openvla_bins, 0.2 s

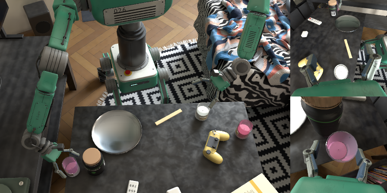R -332 310 1331, 65 63 42, -40 76 -52, 94. L 253 -4 1358, -76 59 27, -47 -79 39, 116. Base. Camera 1316, 0 -58 -82

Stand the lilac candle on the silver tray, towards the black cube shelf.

133 133 132 127 127 128 119 128 128 128 128 128 128 255 128 128 128
